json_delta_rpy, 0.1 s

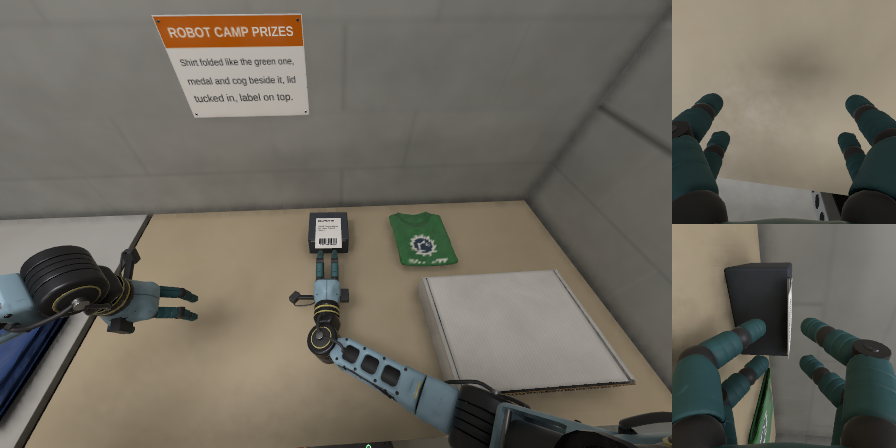R 527 -1 73, 100 -4 -7, 7 -1 100, 27, tips 18 -22 131, 19 21 132, -19 22 131, -19 -22 131. L 358 335 166, 21 3 -98, 16 -99 0, 99, tips 19 58 131, 19 -57 132, -19 -58 131, -19 58 131. Base. Head -3 49. Camera 131 -2 677, 66 -4 -75, -5 -100 0

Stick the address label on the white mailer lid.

{"right": {"grip": 0.25}}
